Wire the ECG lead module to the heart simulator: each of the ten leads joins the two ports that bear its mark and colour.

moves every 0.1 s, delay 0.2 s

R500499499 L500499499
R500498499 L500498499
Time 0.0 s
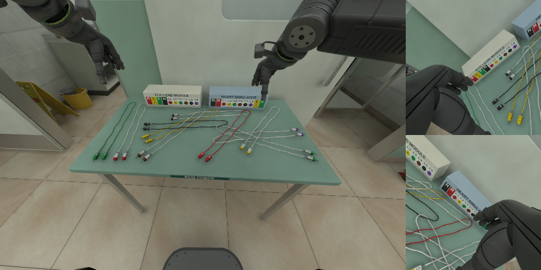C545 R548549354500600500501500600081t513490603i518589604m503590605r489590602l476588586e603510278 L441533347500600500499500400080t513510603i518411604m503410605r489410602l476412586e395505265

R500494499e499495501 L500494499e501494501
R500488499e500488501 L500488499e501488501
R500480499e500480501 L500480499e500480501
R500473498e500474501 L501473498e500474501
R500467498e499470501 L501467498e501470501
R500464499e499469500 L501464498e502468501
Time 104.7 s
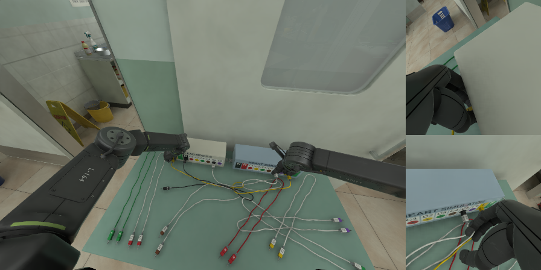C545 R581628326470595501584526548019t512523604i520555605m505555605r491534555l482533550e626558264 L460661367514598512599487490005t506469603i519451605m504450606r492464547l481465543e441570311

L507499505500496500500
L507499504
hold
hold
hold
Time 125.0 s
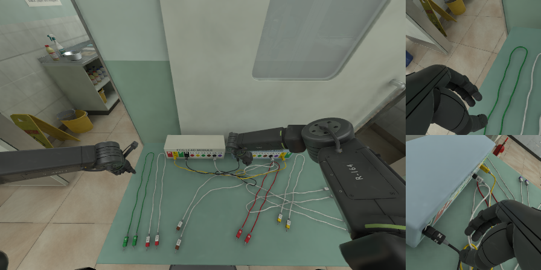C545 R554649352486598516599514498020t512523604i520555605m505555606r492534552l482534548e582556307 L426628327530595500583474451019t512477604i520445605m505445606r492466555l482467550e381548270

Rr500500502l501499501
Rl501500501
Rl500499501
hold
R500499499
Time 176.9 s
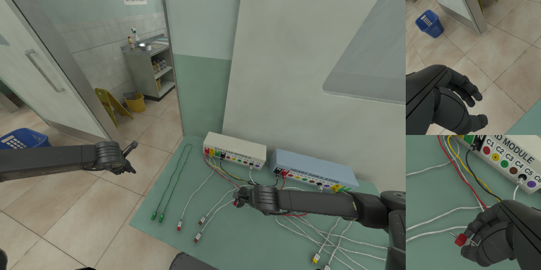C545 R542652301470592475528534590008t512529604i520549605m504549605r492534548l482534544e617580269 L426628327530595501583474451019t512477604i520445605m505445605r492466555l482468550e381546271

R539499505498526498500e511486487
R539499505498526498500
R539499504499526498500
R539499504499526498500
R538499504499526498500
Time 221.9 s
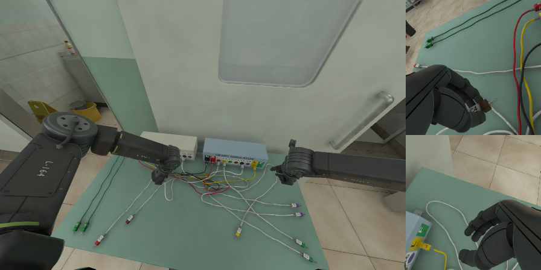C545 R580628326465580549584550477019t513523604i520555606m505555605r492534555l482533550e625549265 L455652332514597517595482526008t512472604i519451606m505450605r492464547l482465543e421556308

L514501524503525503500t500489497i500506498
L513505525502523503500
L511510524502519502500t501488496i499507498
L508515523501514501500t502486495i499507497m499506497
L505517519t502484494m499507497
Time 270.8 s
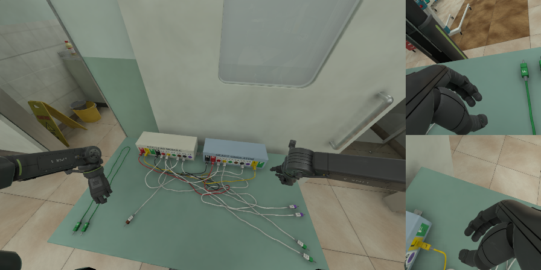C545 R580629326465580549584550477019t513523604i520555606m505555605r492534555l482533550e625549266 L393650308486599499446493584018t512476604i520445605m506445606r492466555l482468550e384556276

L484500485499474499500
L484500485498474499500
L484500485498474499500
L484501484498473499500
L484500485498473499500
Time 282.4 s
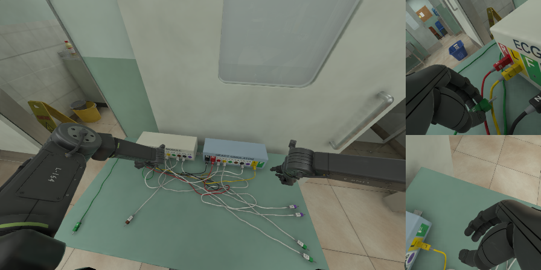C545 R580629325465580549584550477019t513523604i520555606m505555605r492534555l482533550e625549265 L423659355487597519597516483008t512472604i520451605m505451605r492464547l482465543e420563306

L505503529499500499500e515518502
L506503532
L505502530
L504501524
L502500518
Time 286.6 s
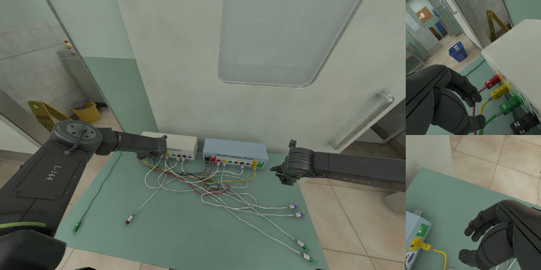C545 R580628325465580549584550477019t513523604i520555606m505555605r492534555l482533550e625549265 L425651362487597518597516484017t510476604i519447605m505445605r492465549l482467544e421562307

Ll500500503
hold
L499499497500500500500
L499499498l500500501
hold
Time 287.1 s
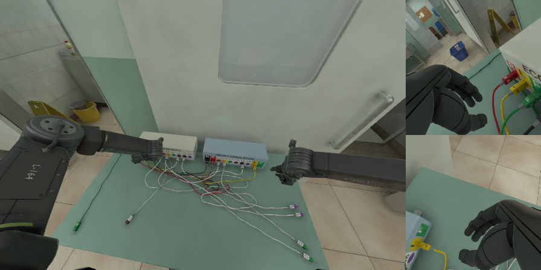C545 R580628325465580549584550477019t513523604i520555606m505555605r492534555l482533550e625549265 L424647355487598518597516483017t512476604i520447605m505445605r492466555l482467549e414556304

hold
R500500497499502500500 L500497496500501499500l501500501
R501501495498504501500 L500494492499503497500
R502503490497508502500 L500488483498506493500
R503505484495512504500 L500483474497509490500
R504508479493517505500 L499476465496512486500
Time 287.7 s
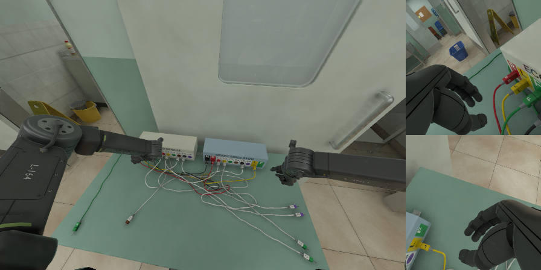C545 R580629325466580549583550475019t513523604i520555606m505555605r492534555l482533550e625549265 L423646354488598518597515482017t512476604i520447605m505445605r492466555l482467550e413555304

R505509475491521506500 L499473459495515483500
R505510473491523506500 L500471456494516482500e445479450
R505510473490524506500 L501471456493516482500e446492443
R505510473490524506500e502503495 L502472459493516483500e450500440
R505511473490524505500 L502474463494514484500e458505442
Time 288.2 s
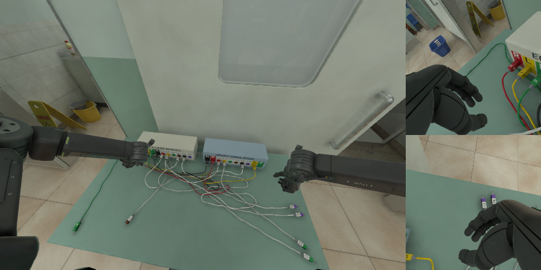C545 R582632318471583548572552454019t513523604i520555606m505555605r492534555l482533550e626551263 L424638342508599513594497467017t512476604i520447605m505445605r492466555l482467550e397546293

R505510474490524504500 L501479471495511488500e469506453
R505510474489524503500 L501485479497508491500e480508465
R505510475489524503500
R505510475489524503500
R506510476489524502500 L500498498499501499500
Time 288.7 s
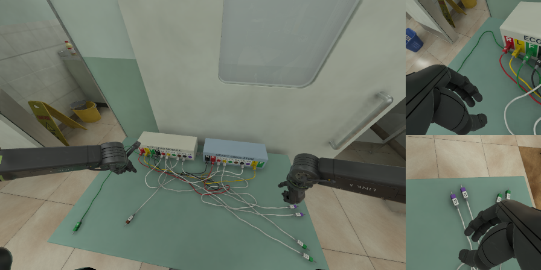C545 R585636308481587545549548428019t513523604i520555606m505555605r492534555l482533550e627552261 L425629329528596502585477452017t512476604i520447605m505445605r492466555l482467550e382548273

R506510476489524502500
R505509477489524501500
R504509477489524500500
R504509478489524499500
R505509478489524499500e500501500
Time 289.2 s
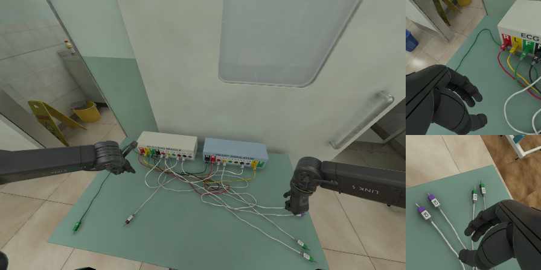C545 R587640299491593537521538410019t513523604i520555606m505555605r492534555l482533550e628553258 L425628328530595501583474451017t512476604i520447605m505445605r492466555l482467550e380548270

R505509478489524499500
R505509478489524499500
R505509478489524499500
R504509479489524498500
R504508479489524498500
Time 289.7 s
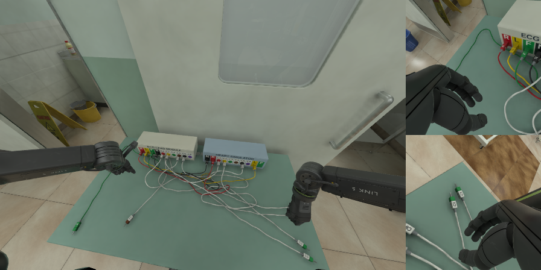C545 R589644290502597524491524403019t513523604i520555606m505555605r492534555l482533550e628554258 L425628328530595501583474451017t512476604i520447605m505445605r492466555l482467550e380548270

R504508480489524498500
R505508480489524498500
R505509481488523497500
R505511481489522497500
R506515482490520497500
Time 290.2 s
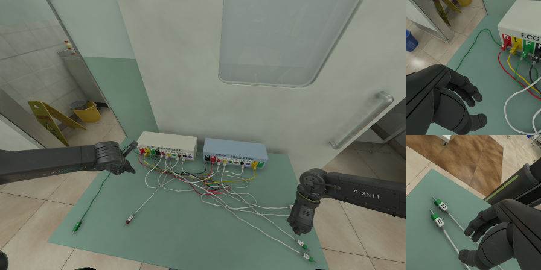C545 R591647282509599507461510409019t513523604i520555606m505555605r492534555l482533550e629556256 L425628328530595501583474451017t512476604i520447605m505445605r492466555l482467550e380548270

R506519484492516498500e499509500
R507522486495512499500e499510500
R506520490497507499500e498512502
R505517493
hold
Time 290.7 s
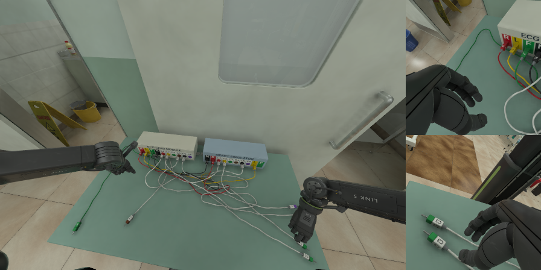C545 R594654275512599491439501421019t513523604i520555606m505555605r492534555l482533550e628559256 L425628328530595501583474451017t512476604i520447605m505445605r492466555l482467550e380548270

R501505497500500500500
hold
R500500499
hold
hold
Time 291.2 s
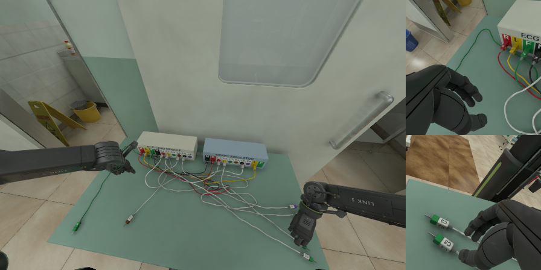C545 R595658273512599490437500422019t513523604i520555606m505555605r492534555l482533550e628561256 L425628328530595501583474451017t512476604i520447605m505445605r492466555l482467550e380548270

hold
hold
R499500499 L499500498
hold
hold
L499500499
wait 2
R502502497
R506506494500501500500
R511512489500502500500
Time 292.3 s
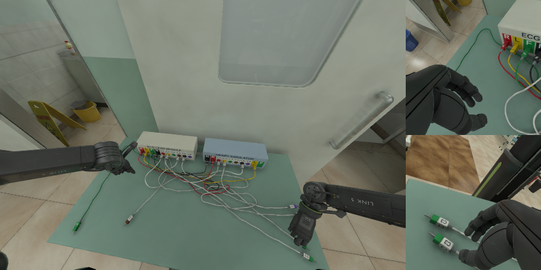C545 R595658273512599490437500422019t513523604i520555606m505555605r492534555l482533550e628561256 L425628327530595501583474451017t512476604i520447605m505445605r492466555l482467550e380548270

R514518486500503500500
R513521488
R509522491
R505518495
R502512497
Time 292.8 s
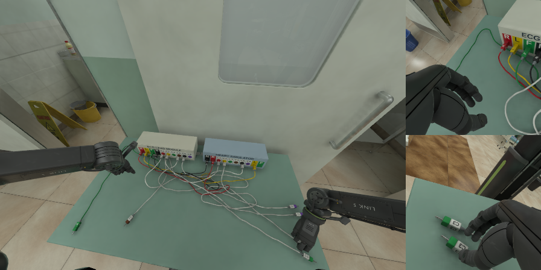C545 R599664270512599489435500424019t513523604i520555606m505555605r492534555l482533550e628562255 L425628327530595501583474451017t512476604i520447605m505445605r492466555l482467550e380548270

R500507499501500500500
R500503499
hold
hold
Rt500503500i500496500m500497500
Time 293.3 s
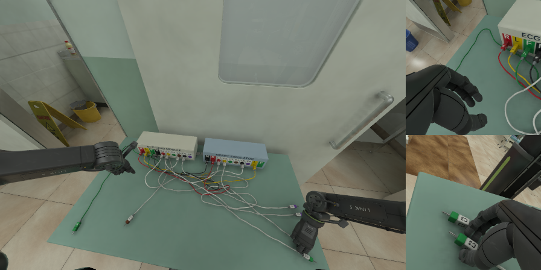C545 R600668269512599490435500424019t513523604i520555606m505555605r492534555l482533550e627564257 L425628327530595501583474451017t512476604i520447605m505445605r492466555l482467550e380548270

Rt500505500i500493500m500495500
Rm500495500
Rt500505500i500493499m500495500
Rt500499500i500498499m500495500
Rt500504499i499496499m500499499
Rt501511496i498494498m500497498r500500498l500500499
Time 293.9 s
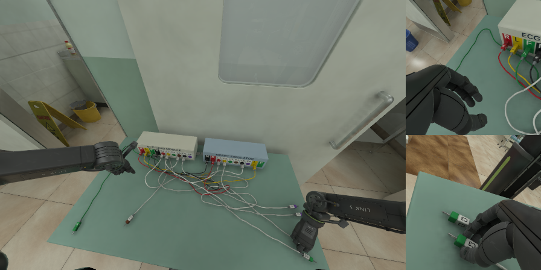C545 R600668269512599490435500424011t512526605i521549606m505550605r492534555l482533550e627564257 L425628327530595501583474451017t512476604i520447605m505445605r492466555l482467550e380548270

Rt502519493i498492497m499495496l500500498
Rt502519493i498491497m499493497r500500497
Rm499492497l501500498
Ri498490496r500500498l501500498
Rm500492496r500500498
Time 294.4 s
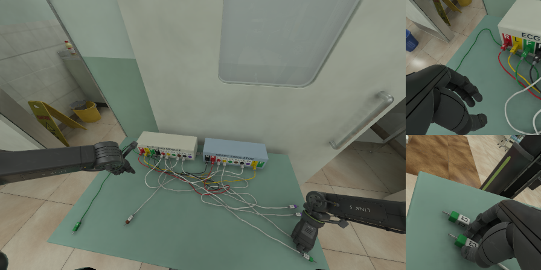C545 R600668269512599490435500424008t512528604i520548606m505550605r492534553l482533548e627564257 L425628327530595501583474451017t512476604i520447605m505445605r492466555l482467550e380548270

R500499499r500500498l500500498
R500496499
R499491500r500500498l500500498
R498480501
R496470503500499500500
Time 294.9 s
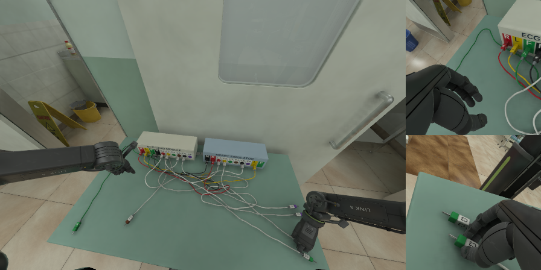C545 R600667269512599490435500424008t512528604i520548606m505549605r492534551l482533545e627564257 L425628327530595501583474451017t512476604i520447605m505445605r492466555l482467550e380548270

R492464506500496501500r500501498l500501499
R488464509500492501500
R485471513501486502500
R483481516501482503500
R481490518502478504500
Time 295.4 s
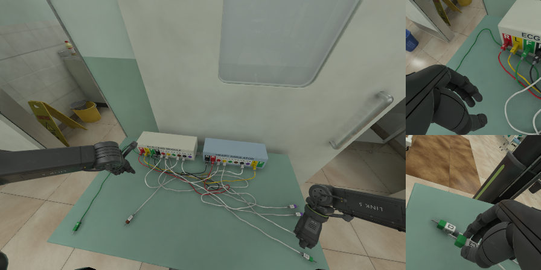C545 R597656271512599491438500421008t512528604i520548605m505549605r492535548l482534544e629560252 L425628328530595501583474451017t512476604i520447605m505445605r492466555l482467550e380548270

R480495519502476504500
R480497519503475505500
R480498519503474505500
R480499520503474505500
R479499520503474504500
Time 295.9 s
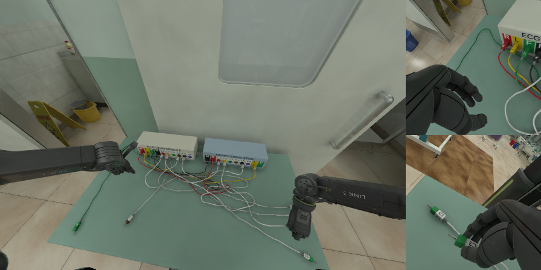C545 R590653278508600497464500407008t512528604i520548605m505549605r492535548l482534544e627561259 L425628327530595500583474451017t512476604i520447605m505445605r492466555l482467550e380548270

R478500521503474504500e483503534
R478499521503474504500e481501535
R478499522503474504500e480496536
R478499522504474503500e477495537
R478499522504474503500e476493536
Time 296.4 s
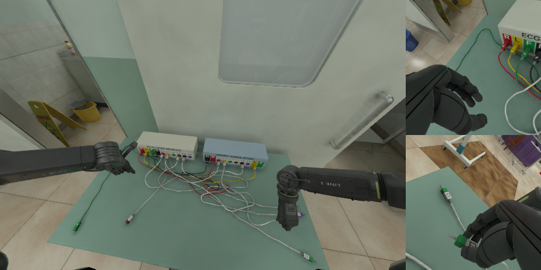C545 R582653287503600502498502400008t512528604i520548605m505549605r492535548l482534544e622562271 L425628327530595501583474451017t512476604i520447605m505445605r492466555l482467550e380548270

R477499522504474503500
R477499523504474503500e473492534
R477499523504474502500e471493533
R477499524504474502500e471493531
R476499525504474502500e471495528
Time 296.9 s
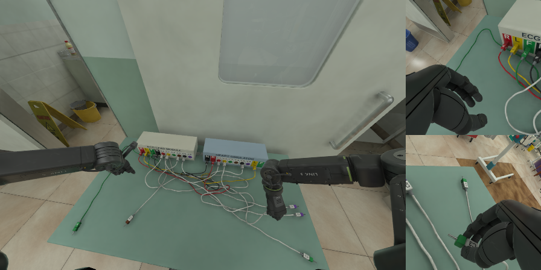C545 R573653296497600507533508406008t512528604i520548605m505549605r492535548l482534544e613560284 L425628327530595501583474451017t512476604i520447605m505445605r492466555l482467550e380548270

R474499525504474501500e466492530
R473499527505474501500e462492530
R473499528505474500500e463493527
R472499528505474500500e465496523
R472499528505474500500e467497520
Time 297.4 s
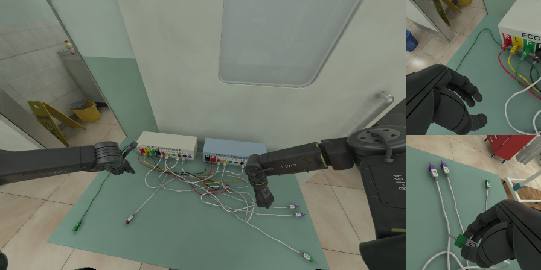C545 R563652306492599510563513423008t512528604i520548605m505549605r492535548l482534544e601557296 L425628327530595501583474451017t512476604i520447605m505445605r492466555l482467550e380548270

R471499528505474499500t504518494r500501499l500501499e465498519
R470499529506474498500e459493520
R469499530506474497500e454489520
R469499531506475497500
R469499531506476497500
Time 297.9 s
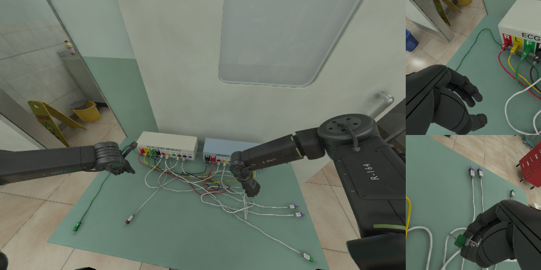C545 R551653319489598514587516453008t513528604i520548606m505549605r492536547l482535543e584555306 L425628327530595501583474451017t512476604i520447605m505445605r492466555l482467550e380548270

R472502531506477497500
R475507531506479497500
R482513529505484497500
R488517526504489498500e482519502
R494517520e489519500
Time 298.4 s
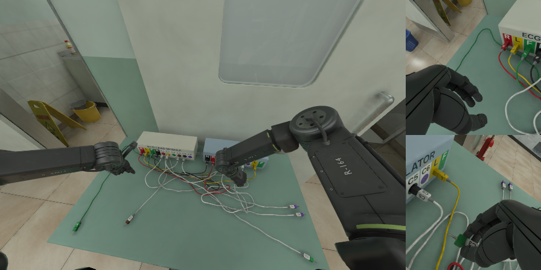C545 R541653330489598517597514480008t513528604i520548606m505549605r492536547l482535543e572554310 L425628327530595501583474451017t512476604i520447605m505445605r492466555l482467550e380548270

R499514513501497500500
R501509507
hold
hold
hold
